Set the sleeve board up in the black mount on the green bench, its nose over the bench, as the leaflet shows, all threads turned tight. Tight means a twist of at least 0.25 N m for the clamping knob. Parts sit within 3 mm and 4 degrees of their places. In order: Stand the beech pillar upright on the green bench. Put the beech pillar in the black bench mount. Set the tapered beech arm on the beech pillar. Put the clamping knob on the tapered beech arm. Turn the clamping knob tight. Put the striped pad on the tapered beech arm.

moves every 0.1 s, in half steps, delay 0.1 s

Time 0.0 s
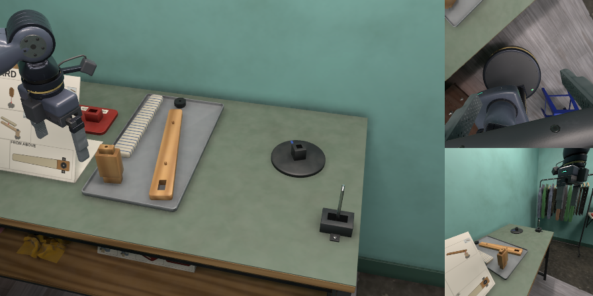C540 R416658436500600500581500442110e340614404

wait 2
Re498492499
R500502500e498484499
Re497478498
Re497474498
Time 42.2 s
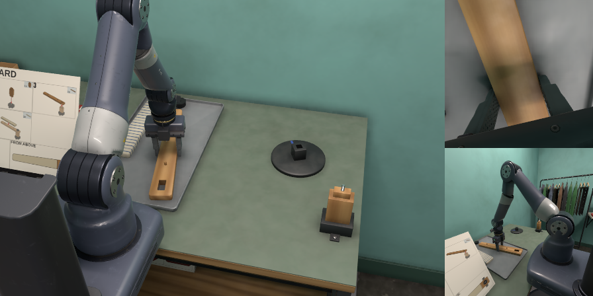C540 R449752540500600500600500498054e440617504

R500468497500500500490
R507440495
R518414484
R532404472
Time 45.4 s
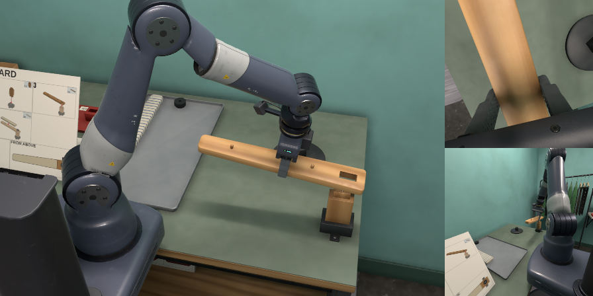C540 R528707477492598518525485596054e467599450

R499502498
R496512498502498499500
R496524498
R498528497500498500500
R498526497
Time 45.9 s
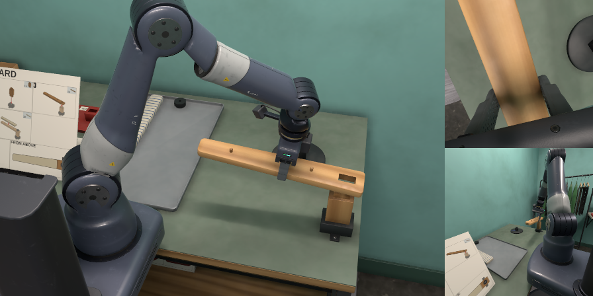C540 R528711477492598518524484596054e469600450

R499518498
R498512501
R498506501
R500502503
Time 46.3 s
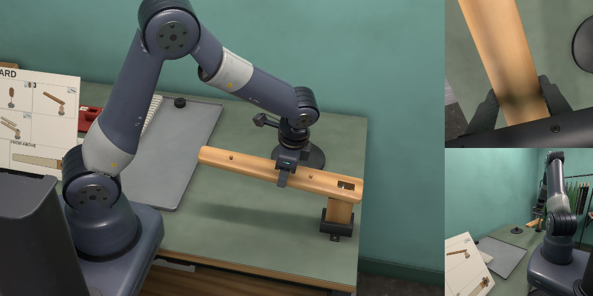C540 R528715477492598518524485596054e471601451

R500498503
R499498506497498502500
R499500506488496504500
R498500504481498504500
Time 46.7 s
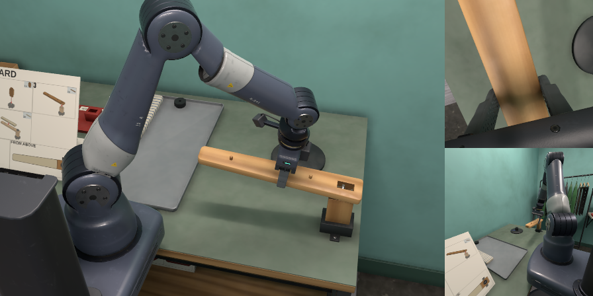C540 R528715478491598516523487596054e472602452

R495500503481498504500
R495500503487498502500
R494502502493500497500
R492508503498500494500
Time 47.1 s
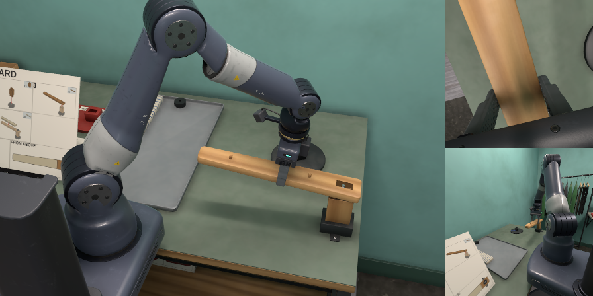C540 R527716478489599503523499597054e472603455

R495514503497500490500
R495516503497500490500
hold
hold
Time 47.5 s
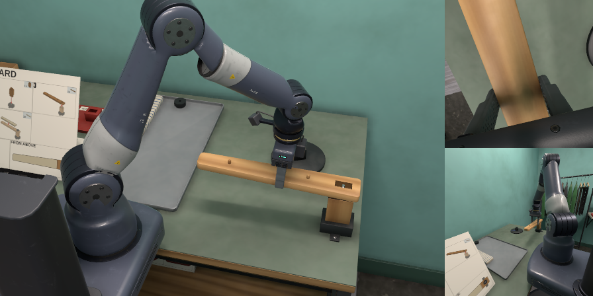C540 R527719479497600501523500597054e471602457

hold
R498502501502500499500
R501506502
R503506500
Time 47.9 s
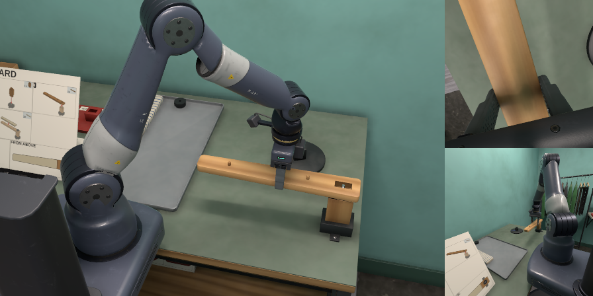C540 R527720479497600501524499597054e472602457

R503504500
R500506500
R498508501499498498500
R498510501
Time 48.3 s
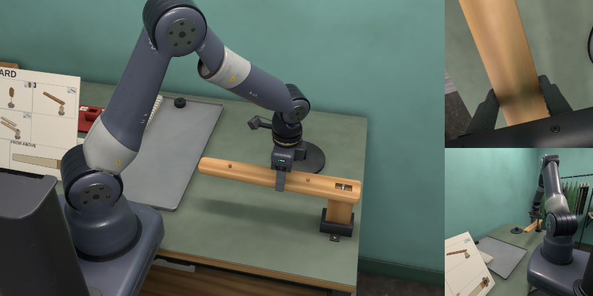C540 R527722479498600501524500597054e473603457

R500510500500498497500
R498514497500496493500
R498516497497496490500
R498508497
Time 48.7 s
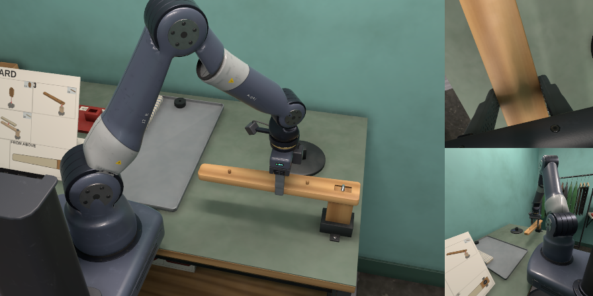C540 R527725479503600500523499597054e473603458

R499502498
R502500499500498500500
R500500500
R500498500500500500500
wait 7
R500498500500500500514
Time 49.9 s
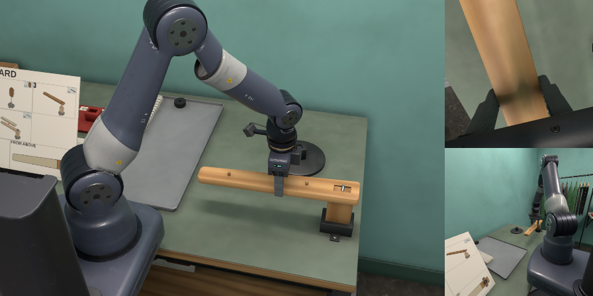C540 R527725478503600500522499597054e473603458

R500500500
hold
R497500500
hold
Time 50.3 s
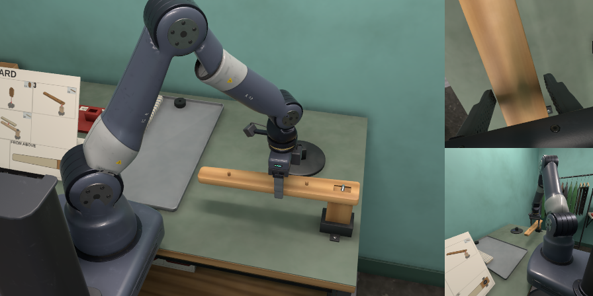C540 R527725479503600500522499597068e473603458

R499486498
R499468498499498498500
R498458501
R494462509500500500500
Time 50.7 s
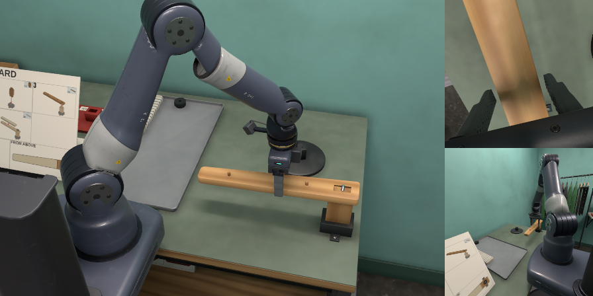C540 R527721478504600499522500598068e469601457

R484470526501504502500
R470478548501508502500
R457488567500516500500
R449494583500524500500
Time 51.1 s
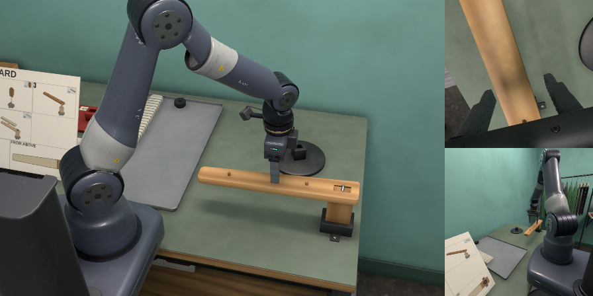C540 R521715488503600499528500596068e464599460

R446500590501528502500
R446504590501530502500
R445508588501530502500
R444510591501530502500
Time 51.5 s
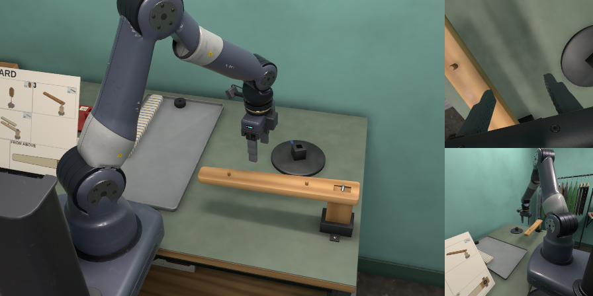C540 R511716505503600499546500589068e460600468

R446512593501530502500
R446514590501530502500
R445514588503530500500
R446514590503530500500
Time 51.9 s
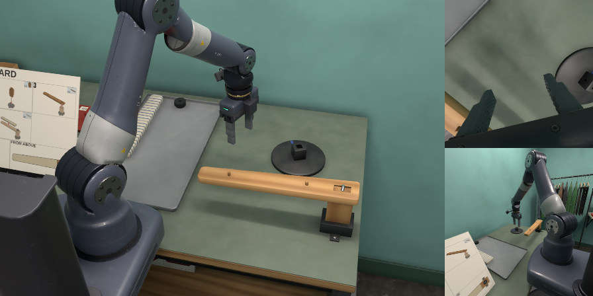C540 R499719525502600498564500577068e457604479

R446516590501528502500
R446518587501528502500
R446518587503530500500
R448518589503530500500
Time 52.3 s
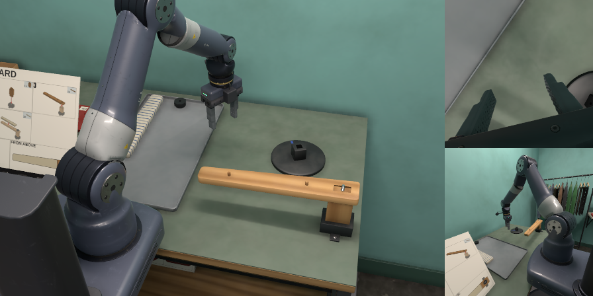C540 R487722544501600498579500561068e454610491

R446518590501530502500
R446520587501530502500
R446522587503530500500
R446522587503530500500
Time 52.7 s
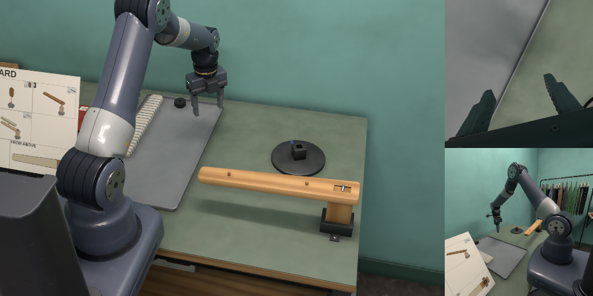C540 R476727564501600499591500541068e449619503

R446522587503528500500
R446524587503528500500
R448526586503530500500
R450528585501530502500
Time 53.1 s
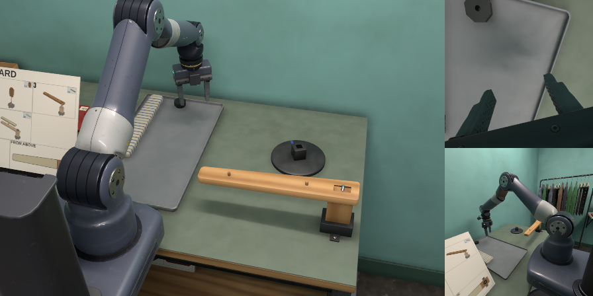C540 R464732584501600499598499520068e444632515

R452530581501526502500
R456532576503520500500
R462530561503514500500
R475528540
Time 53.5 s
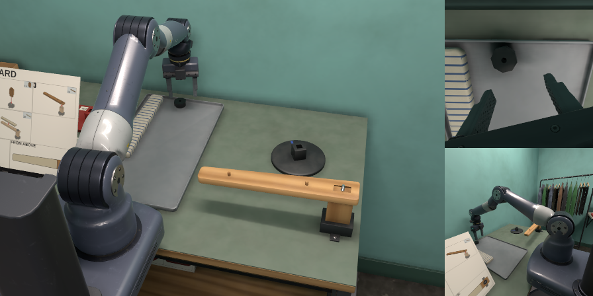C540 R454739601500600500600500503068e440651524

R488520521
hold
hold
R500498497
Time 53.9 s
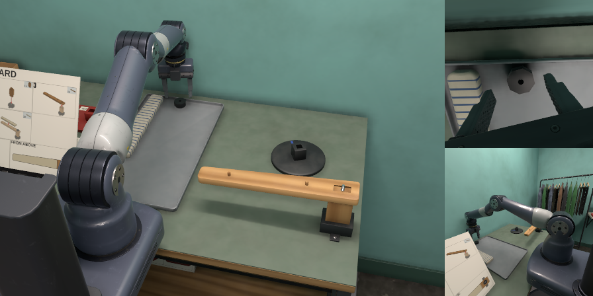C540 R452743605500600500600500501068e439656526

R500498497500502500500
R502502499
R503518498
R505534497
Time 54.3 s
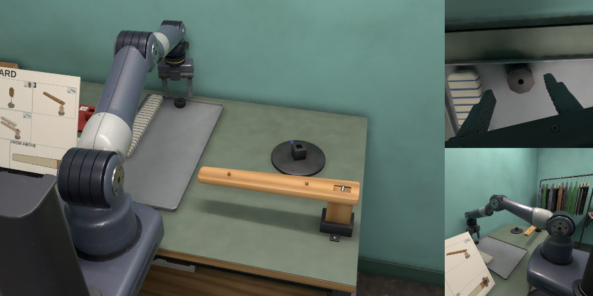C540 R452744605500600500600500500068e439657526

R505536497500502500500
R502530499
R500516497
R500504497
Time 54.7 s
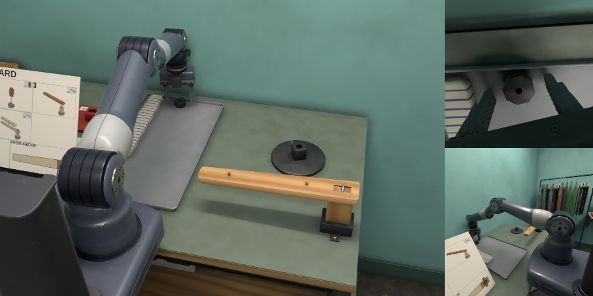C540 R452751605500600500600500499068e439661527

hold
hold
R500498497500500500460
R499498498500500500460
R500498500500500500460
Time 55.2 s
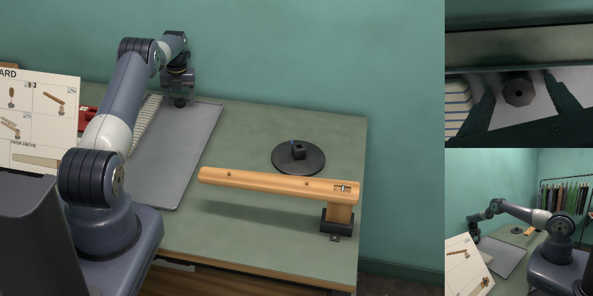C540 R452751605500600500600500499064e439661527

R502498499500500500460
R500498497500500500460
R500498497500500500460
hold
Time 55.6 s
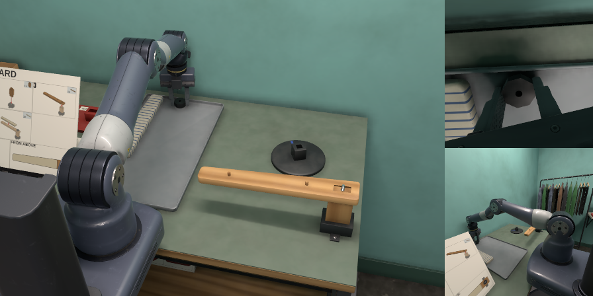C540 R452751605500600500600500499038e439661527

hold
R500494497
R502480496
R507464490500498500500
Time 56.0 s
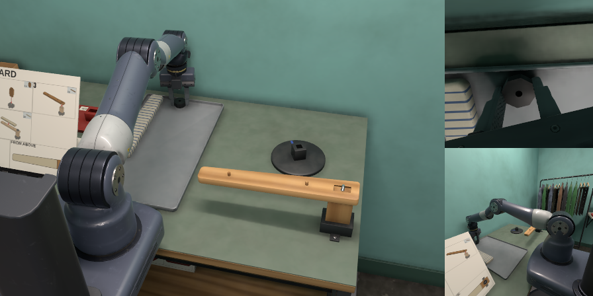C540 R452750605500600500600500499038e439660527

R522456472500496500500
R536454455500492500500
R551456437500484500500
R560456423500478500500
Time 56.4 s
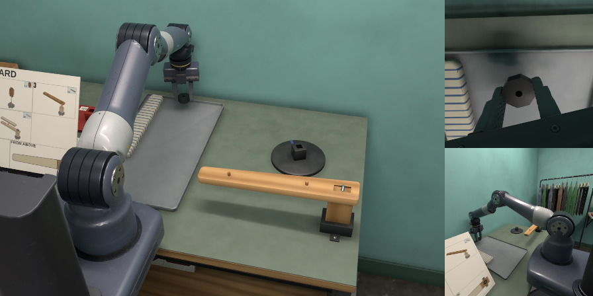C540 R459741596500600500600500506038e443645521

R566458417500474500500
R566462417500472500500
R567466415500472500500
R567468415500472500500
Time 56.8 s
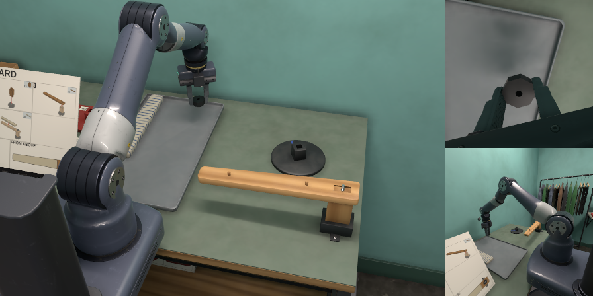C540 R474733578500600501596500526038e450628510

R567468415497472500500
R567470415497474500500
R566472414500474500500
R566472414500472500500
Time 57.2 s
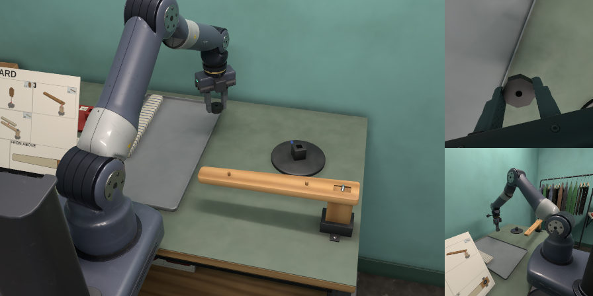C540 R488727560499600500589500545038e456618499

R566472414499472498500
R567474415499472498500
R567474415499472498500
R569474414500472500500
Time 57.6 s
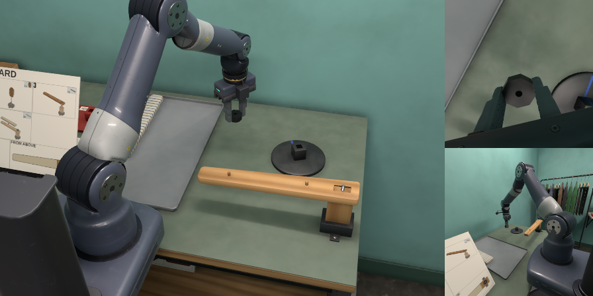C540 R503721542500600500578500563038e462611488

R567476415500472500500
R566478414499472498500
R568478413499472498500
R568478413500472500500
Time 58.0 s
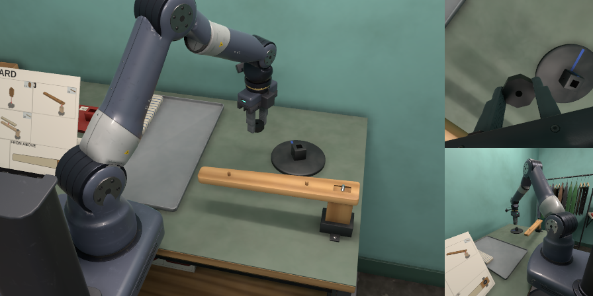C540 R517716524500600500563500578038e467608477

R569478414500472500500
R568480413499472498500
R568482413499472498500
R566482417499474498500
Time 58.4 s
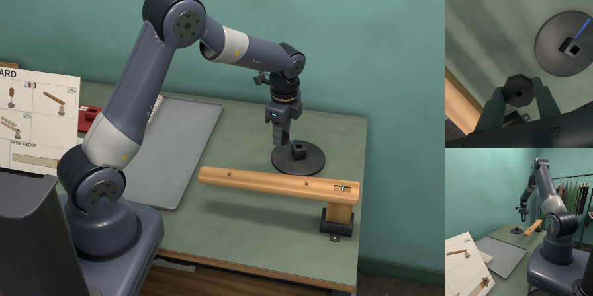C540 R532712505500600501545500589038e472606468

R569482414498472501500
R567484415498472501500
R568486413499472498500
R566488414499474498500
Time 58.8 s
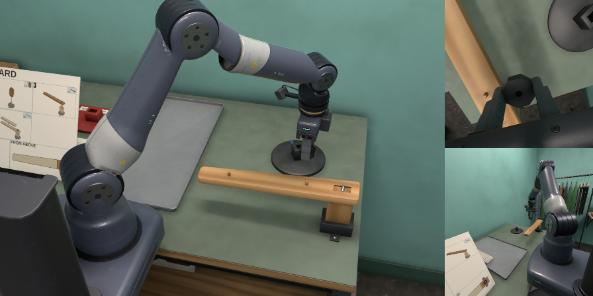C540 R547709487499600500526500597038e479608460

R562494422500482500500
R555500432500488500500
R537506452499492498500
R521510471
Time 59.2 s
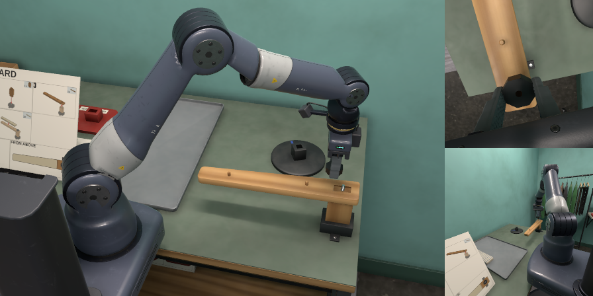C540 R559709472499600500516500599038e485612454

R510506486
hold
hold
hold
hold
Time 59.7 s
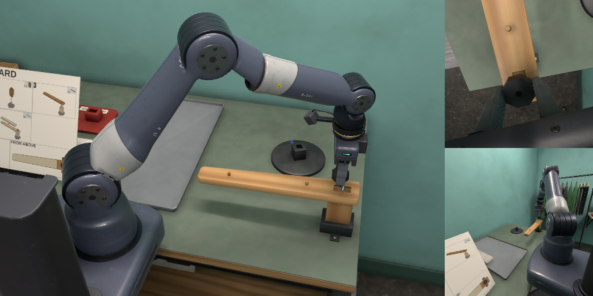C540 R560710470500600500515500599038e487613453

hold
R497500502
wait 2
R499500498
R508510497502500499500
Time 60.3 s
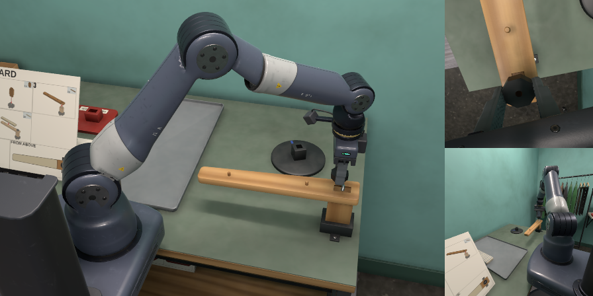C540 R560710471500600500515500599038e487613454

R515520494
R514520495
R506514498
R502510499
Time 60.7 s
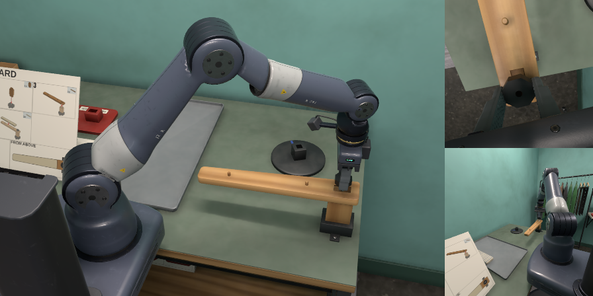C540 R563714470500600500515500599038e489616454

R499510498
R497512500
R497512500
hold
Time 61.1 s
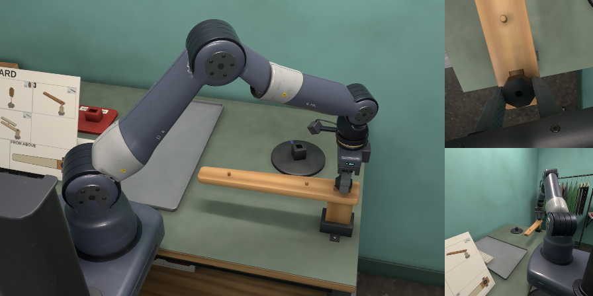C540 R563717470501600500515500599038e490617454

R497502500
hold
hold
R497498500500544500500
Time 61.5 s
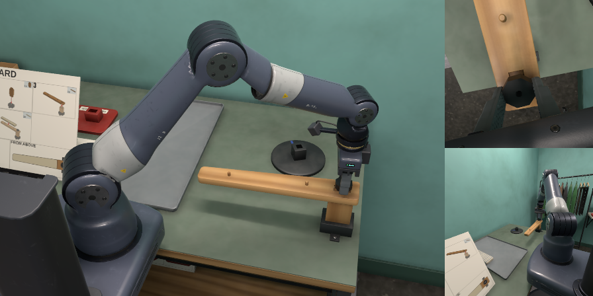C540 R563717470500600500515500599038e491617454

R497498500500588500500
R497498500501604502500
R497498500501606502500
R497498500500606500500
